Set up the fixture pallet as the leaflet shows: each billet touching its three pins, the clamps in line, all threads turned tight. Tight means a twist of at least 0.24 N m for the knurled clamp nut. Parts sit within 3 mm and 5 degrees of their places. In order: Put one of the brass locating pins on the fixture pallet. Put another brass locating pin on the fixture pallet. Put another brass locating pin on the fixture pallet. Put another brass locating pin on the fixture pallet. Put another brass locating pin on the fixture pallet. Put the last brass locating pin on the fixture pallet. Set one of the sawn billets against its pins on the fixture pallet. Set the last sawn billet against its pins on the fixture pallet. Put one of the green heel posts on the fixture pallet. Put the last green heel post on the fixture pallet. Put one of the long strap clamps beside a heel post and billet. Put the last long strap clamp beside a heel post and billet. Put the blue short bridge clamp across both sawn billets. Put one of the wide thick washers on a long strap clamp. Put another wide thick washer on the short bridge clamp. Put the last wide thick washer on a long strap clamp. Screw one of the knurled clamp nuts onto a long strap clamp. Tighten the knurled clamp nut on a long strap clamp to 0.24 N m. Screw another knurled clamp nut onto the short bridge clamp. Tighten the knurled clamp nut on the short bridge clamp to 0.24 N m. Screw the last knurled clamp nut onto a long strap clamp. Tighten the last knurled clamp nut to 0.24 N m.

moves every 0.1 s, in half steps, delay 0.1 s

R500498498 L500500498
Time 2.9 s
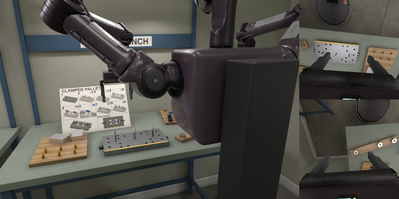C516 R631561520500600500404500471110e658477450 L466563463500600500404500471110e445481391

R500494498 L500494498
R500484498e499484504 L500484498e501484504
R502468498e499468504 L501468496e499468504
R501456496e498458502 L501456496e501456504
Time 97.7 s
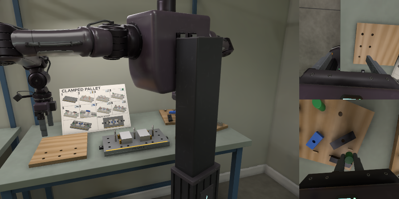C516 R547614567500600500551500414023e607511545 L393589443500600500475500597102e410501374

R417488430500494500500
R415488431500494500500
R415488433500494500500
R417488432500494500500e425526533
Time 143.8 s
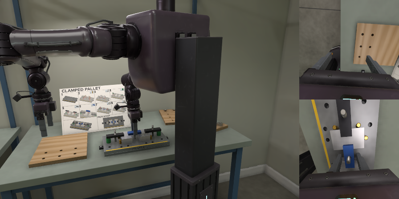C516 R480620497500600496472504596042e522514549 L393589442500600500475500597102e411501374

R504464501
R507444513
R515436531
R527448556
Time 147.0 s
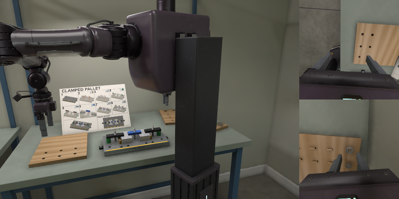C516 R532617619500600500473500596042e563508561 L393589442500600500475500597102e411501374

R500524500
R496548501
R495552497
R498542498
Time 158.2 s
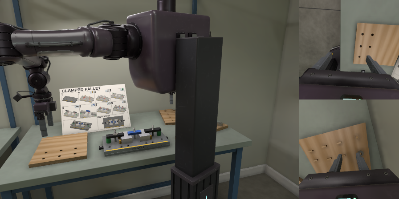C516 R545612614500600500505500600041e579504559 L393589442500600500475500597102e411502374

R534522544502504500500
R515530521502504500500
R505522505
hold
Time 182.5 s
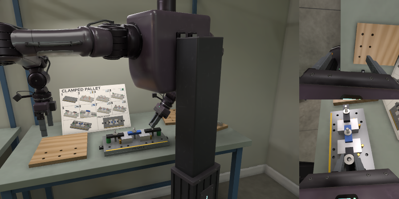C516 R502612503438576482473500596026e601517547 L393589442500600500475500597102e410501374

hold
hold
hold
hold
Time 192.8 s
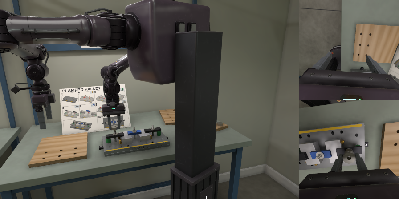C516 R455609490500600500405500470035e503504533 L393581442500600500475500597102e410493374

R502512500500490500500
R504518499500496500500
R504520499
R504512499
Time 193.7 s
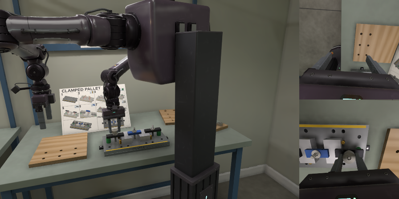C516 R455614490500600500407500463035e503506531 L393581442500600500475500597102e410493374

R504500499500586500500
R504500499500604500500
R504500499500608500500
R504500499500608500500
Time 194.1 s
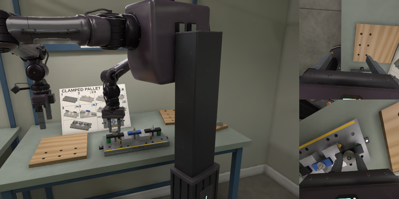C516 R455614490500600500403500525035e506513533 L393581442500600500475500597102e411493374

R504500499500608500500
R504500499500606500500
R504500499500606500500e507522496
R504500499500608500500e501512496
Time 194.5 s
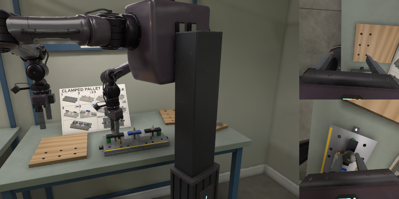C516 R455614490500600500452500588035e509519533 L393581442500600500475500597102e411493374

R504500499500606500500e497504495
R504500499500606500500e497498497
R504500499500606500500e497502497
R504500499500606500500e497502497
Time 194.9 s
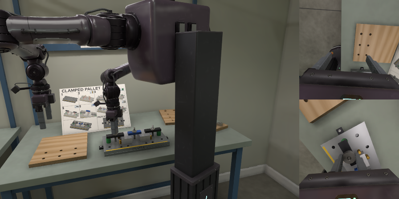C516 R455614490500600500531500595035e509520533 L393581442500600500475500597102e410493374

R504500499500606500500e497504495
R504500499500606500500e497502495
R504500499500608500500e495500495
R504500499500606500500e497504495
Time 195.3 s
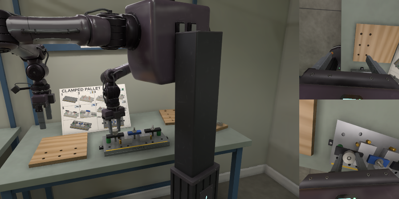C516 R455614490500600500590500543035e509520533 L393581442500600500475500597102e411493374

R504500499500606500500e497500497
R504500499500606500500e497502497
R504500499500606500500e497502497
R504500499500608500500e495496497
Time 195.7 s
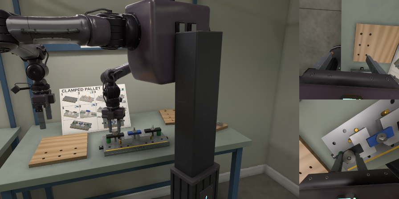C516 R455614490500600500594500465035e509520533 L393582442500600500475500597102e411493374

R504500499500608500500e495498495
R504500499500606500500e497500497
R504500499500606500500e497500497
R504500499500606500500e499504496
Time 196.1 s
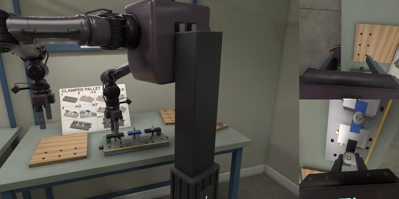C516 R455614490500600500538500408035e509520533 L393581442500600500475500597102e411493374

R504500499500606500500e497500497
R504500499500606500500
R504500499500598500510e505520495
R504500499500562500509
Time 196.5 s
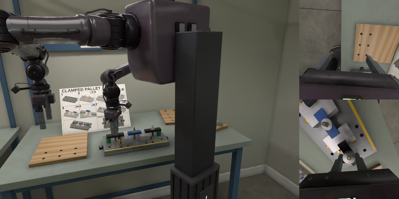C516 R455614490500600500460500408035e510522533 L393581442500600500475500597102e411493374

R504500499500522500500
hold
hold
hold
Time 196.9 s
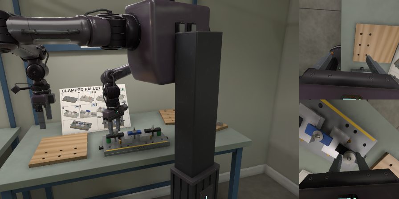C516 R455615490500600500444500417044e510523533 L393581442500600500475500597102e411494374

R502498502500492500500
R502498502500454500500
R502498500500414500500
R502498500500394500500e481464498
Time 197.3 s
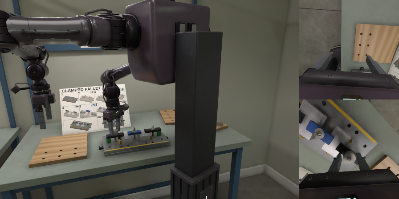C516 R455615490500600500466500406044e509521533 L393581442500600500475500597102e411493374

R502498500500390500500
R504498499500392500500
R504500499500392500500e480464494
R502498500500392500500
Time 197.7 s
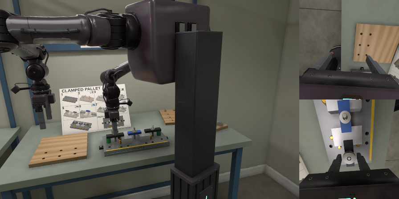C516 R455615490500600500546500411044e505512532 L393581442500600500475500597102e410493374

R502498502500390500500
R504498499498390500500
R504498499500392500500e493486495
R504498501500392500500e497500497
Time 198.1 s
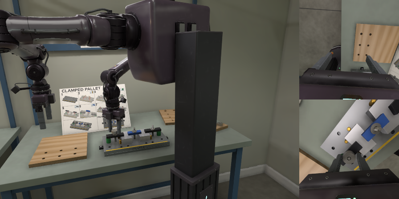C516 R455615490500600500597500475044e503506531 L393581442500600500475500597102e410493374

R504498499500392500500e500504498
R502498502500392500500e500504498
R502500500500390500500e500502498
R502500500500390500500e497498497
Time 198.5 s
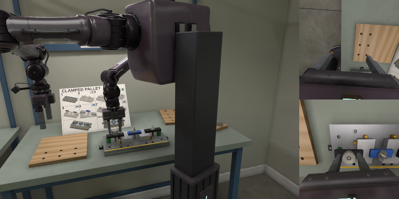C516 R455614490500600500584499554044e503507531 L393581442500600500475500597102e410493374

R504498499500392500500e497496497
R504498499500392500500e497498497
R502498500500392500500e497498497
R502498500498392500500e500500500
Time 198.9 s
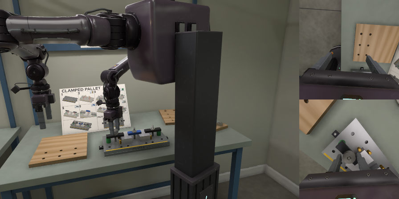C516 R455615490500600501517499599044e502506531 L393581442500600500475500597102e410493374

R504498499498390500500e500502500
R504500499500390500500e500502498
R502500500500392500500e497502495
R502498500500392500500e500502498
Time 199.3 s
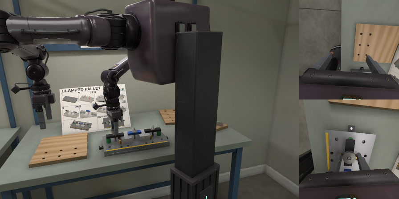C516 R455615490500600500438500579044e502506531 L393581442500600500475500597102e410493374

R504498499500390500500e500504498
R504500499500390500500e495492495
R502500502500392500500
R502498500500392500500
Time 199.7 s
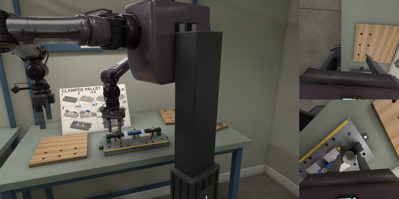C516 R455615490500600500400500507044e501504530 L393581442500600500475500597102e410493374

R502496500500398500500
R504498499498436500500
hold
R502498502500498500500
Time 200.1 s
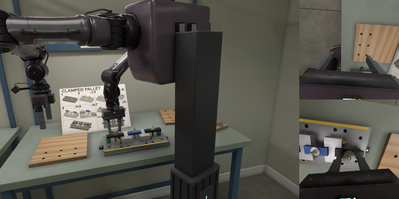C516 R455615490500600500413500450044e499498528 L393581442500600500475500597102e410493374

R502498500500500500460
R502498500500500500460
R504498499500502500460
hold
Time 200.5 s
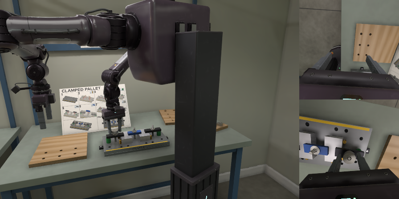C516 R455615490500600500413500450039e499498528 L393581442500600500475500597102e410493374

R504498499500500500465
hold
hold
hold
R504498499500546500500
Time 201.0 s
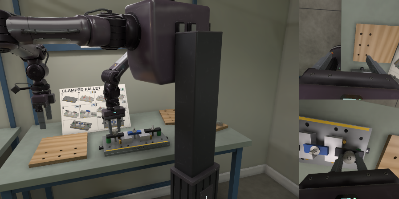C516 R455615490500600500413500450035e499498528 L393581442500600500475500597102e411493374

R504500499500590502500
R504500499500606502500
R504500499500608500500
R504500499500606500500
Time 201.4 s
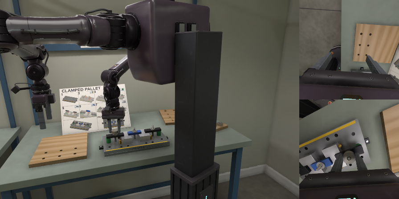C516 R455615490500600500403500523035e503506531 L393581442500600500475500597102e411493374

R504500499500606500500
R504500499500608500500
R504500499500608500500
R504500499500606500500
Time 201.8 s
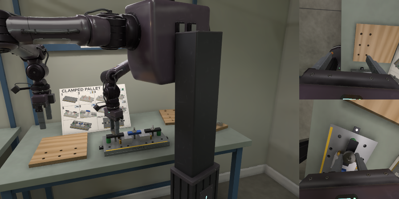C516 R455615490500600500450500587035e506514533 L393581442500600500475500597102e411493374

R504500499500606500500
R504500499500608500500
R504500499500608500500e505518495
R504500499500606500500e497502497
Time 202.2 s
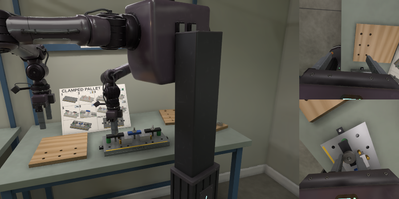C516 R455615490500600500529500596035e509521533 L393581442500600500475500597102e411493374

R504500499500606500500e497502497
R504500499500608500500e497500497
R504500499500608500500e497502495
R504500499500606500500e497502495
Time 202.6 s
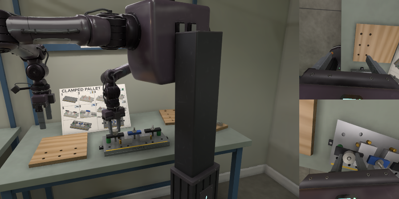C516 R455615490500600500590500544035e510521533 L393581442500600500475500597102e410493374

R504500499500606500500e493496495
R504500499500608500500e495498497
R504500499500608500500e497502497
R504500499500606500500e497500497
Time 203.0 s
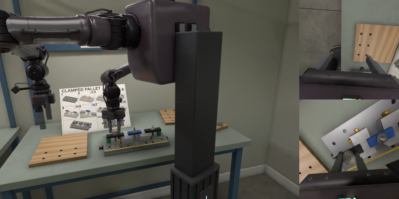C516 R455615490500600500594500465035e509520533 L393581442500600500475500597102e411493374

R504500499500606500500e497504495
R504500499500608500500e497500497
R504500499500608500500e497502497
R504500499500608500500e497500497
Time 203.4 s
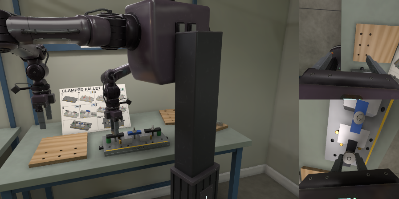C516 R455615490500600500539500408035e509521533 L393581442500600500475500597102e411493374

R504500499500608500500e497500497
R504500499500606500500e499506494
R504500499500598500510
R504500499500562500509
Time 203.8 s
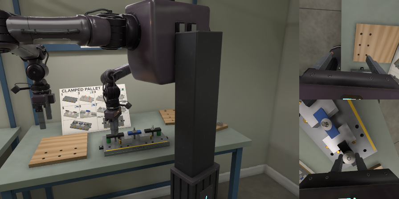C516 R455615490500600500462500408035e510522533 L393581442500600500475500597102e411493374

R504500499500522500500
hold
R502498500500492500500
R502496500500454500500
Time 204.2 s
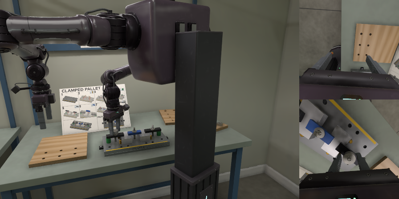C516 R455615490500600500455500411044e510523532 L393581442500600500475500597102e411493374

R502498502500412500500e484470502
R502498502500394500500
R502498500500392500500
R502498500500392500500e481464496
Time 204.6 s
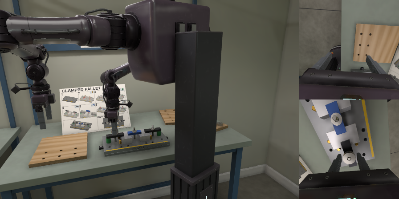C516 R455615490500600500526500404044e507517533 L393581442500600500475500597102e410493374

R502498500500392500500
R504498499500390500500
R504498501500390500500e482460492
R502498502500392500500e486468493
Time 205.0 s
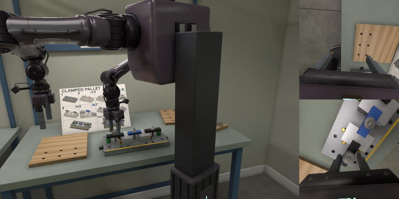C516 R455615490500600500589500455044e503508532 L393581442500600500475500597102e411493374

R502498500500392500500e492488493
R504498499500392500500e497498497
R504498499500392500500e500504498
R504500499500392500500e500504498
